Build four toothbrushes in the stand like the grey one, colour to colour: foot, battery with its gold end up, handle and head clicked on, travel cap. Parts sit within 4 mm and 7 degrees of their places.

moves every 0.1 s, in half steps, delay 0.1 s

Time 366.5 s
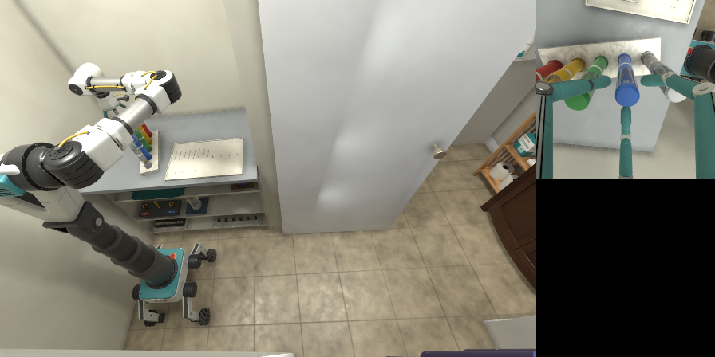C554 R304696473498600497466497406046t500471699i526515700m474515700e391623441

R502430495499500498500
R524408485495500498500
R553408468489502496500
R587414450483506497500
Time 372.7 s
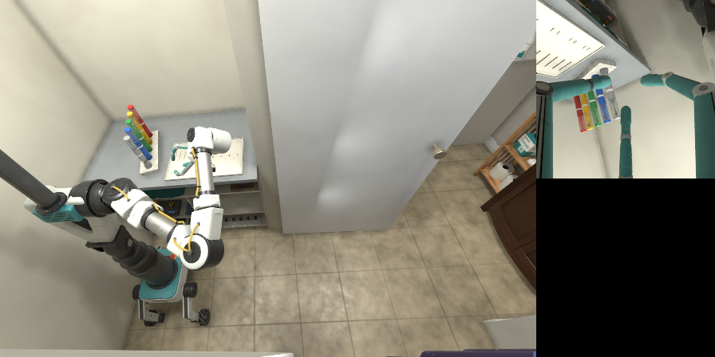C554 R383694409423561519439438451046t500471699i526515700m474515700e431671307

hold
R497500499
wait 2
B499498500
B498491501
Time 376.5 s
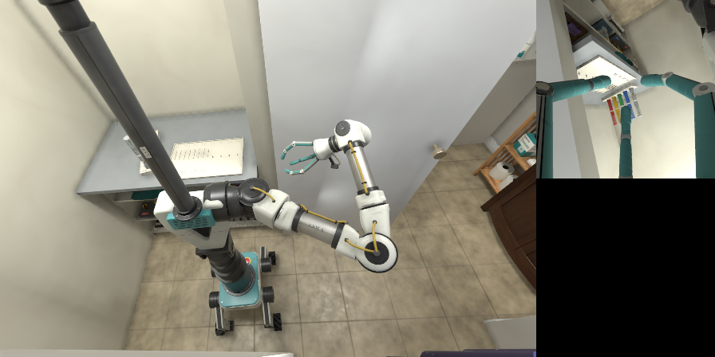C554 R504694402422561515441438448046t500471699i526515700m474515700e559671302

B502444498
B502441498
B502439497
B502437497
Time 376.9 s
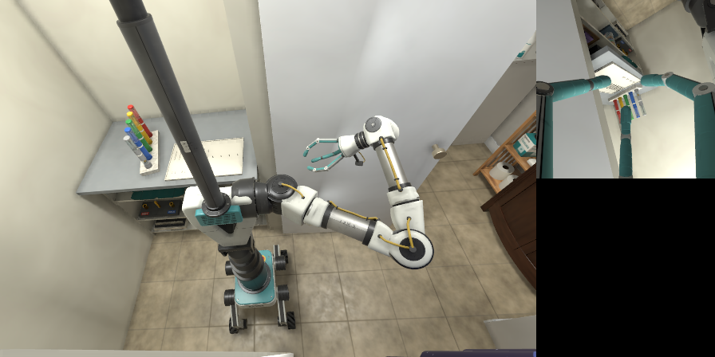C554 R524694404422561516441438448046t500471699i526515700m474515700e577671303

B502435497
B502433497
B502431497
B502430498
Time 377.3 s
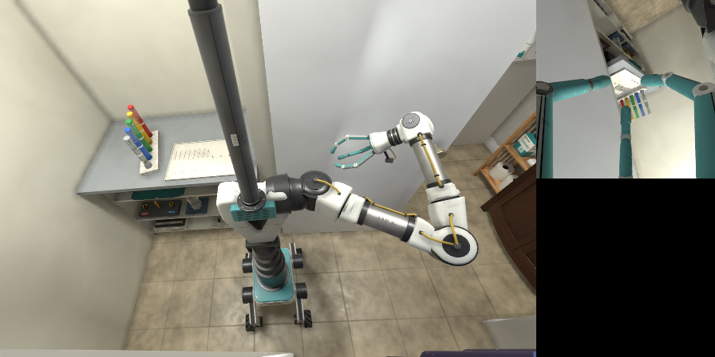C554 R556694405422561517441438449046t500471699i526515700m474515700e611671305

B502430498
B502431497
B502431497
B502432497
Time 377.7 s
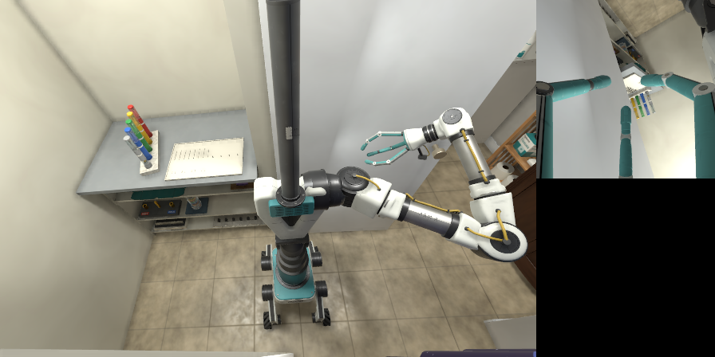C554 R586694407422561517440438449046t500471699i526515700m474515700e639671306

B502432497
B502434497
B502435498
B502437498
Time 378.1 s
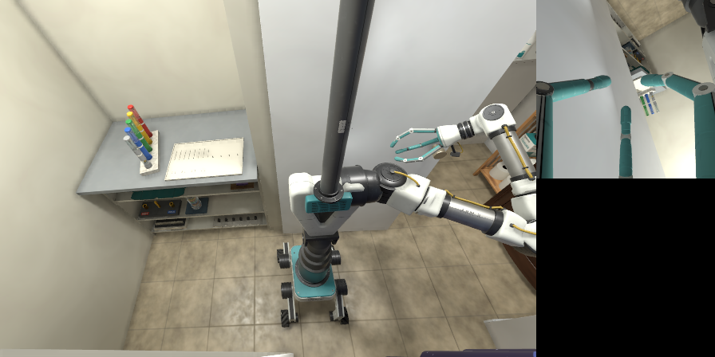C554 R614694408423561518440438450046t500471699i526515700m474515700e667671307

B502440498
B502443497
B502446497
B501449498
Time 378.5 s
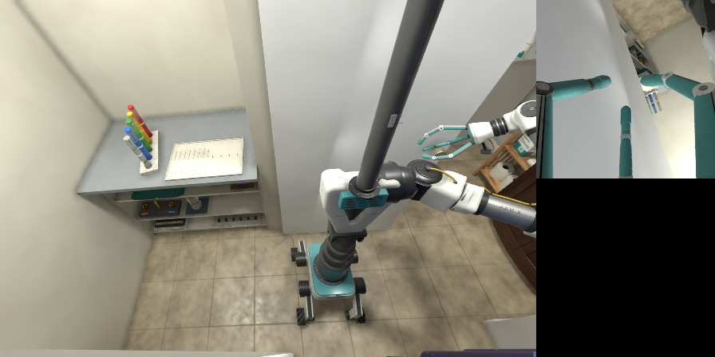C554 R640694409423561518439438450046t500471699i526515700m474515700e691671307

B501453499
B501457499
B502461498
B501465498
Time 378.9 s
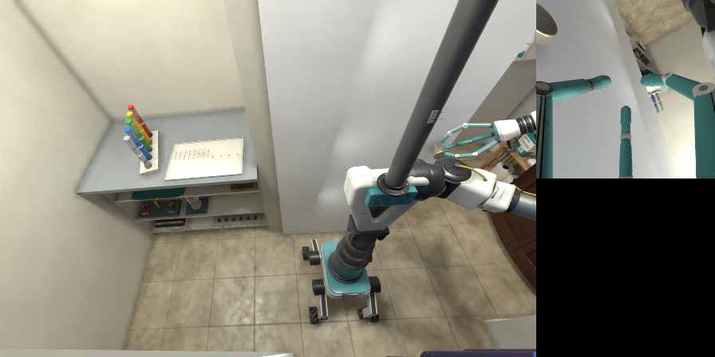C554 R659694410423561519439438450046t500471699i526515700m474515700e709671308

B501469499
B501474499
B501479499
B500485499
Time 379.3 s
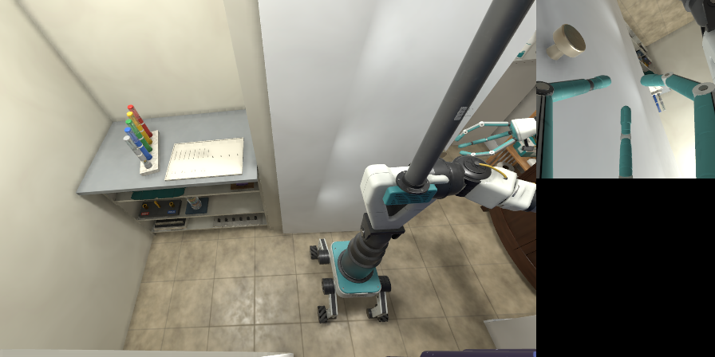C554 R672694410423561519439438451046t500471699i526515700m474515700e720671308

B500490500
B500494500
hold
hold
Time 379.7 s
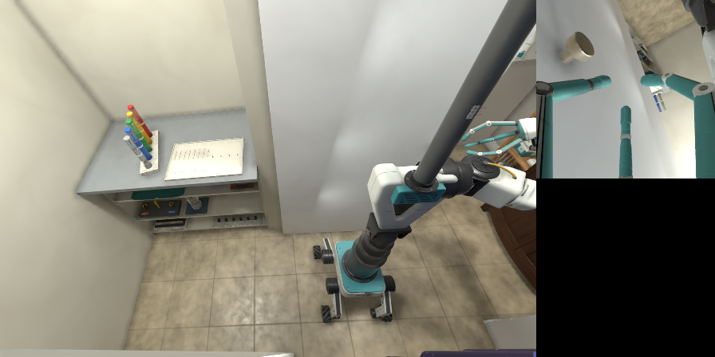C554 R675694410423561519439438451046t500471699i526515700m474515700e723671308

hold
B499497502
B497489506
B494478513
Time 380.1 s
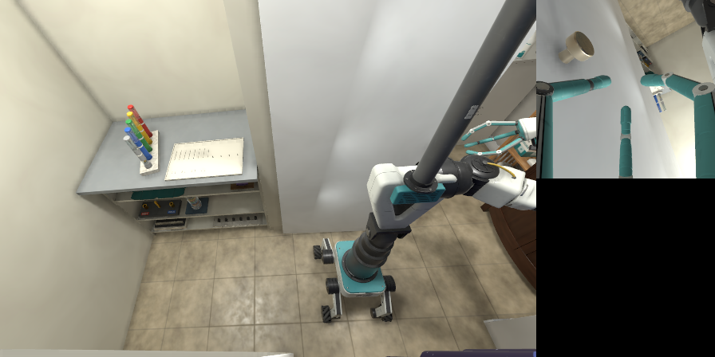C554 R675694410423561519439438451046t500471699i526515700m474515700e724671308

B490466520
B488456526
B486448530
B484443534
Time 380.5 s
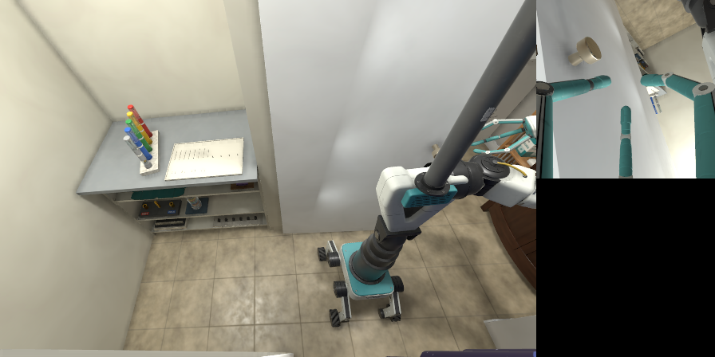C554 R686694411422561514442438447046t500471699i526515700m474515700e745671313

B483440536
B484440536
B485442535
B485446533
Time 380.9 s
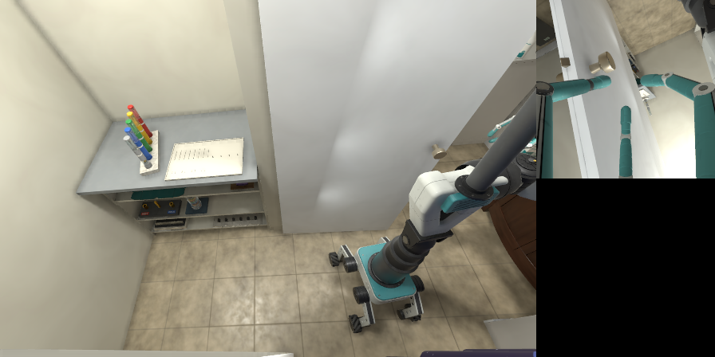C554 R706694415421561506448438441046t500471699i526515700m474515700e773671323

B486452529
B489461524
B492471518
B495483511
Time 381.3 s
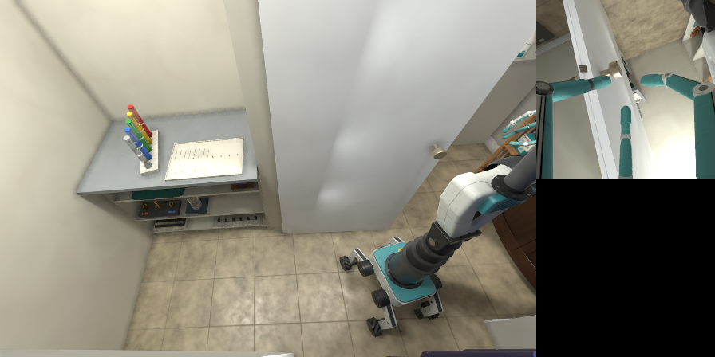C554 R719694419420560499453438437046t500471699i526515700m474515700e791671332

B498492504
B500492502
B499482504
B498468508
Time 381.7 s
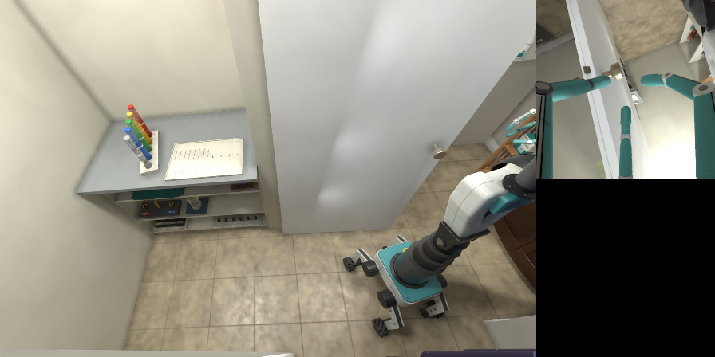C554 R720694420421561498454438436046t500471699i526515700m474515700e796671334

B497456510
B497448512
B497443514
B497442515
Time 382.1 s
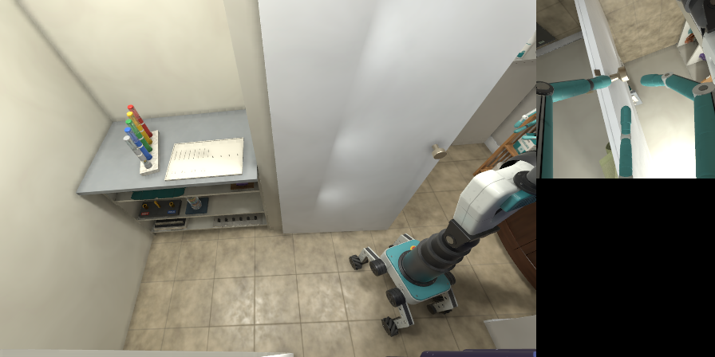C554 R737694426421561496456438435046t500471699i526515700m474515700e816671344

B497442515
B497445514
B497449513
B497457511
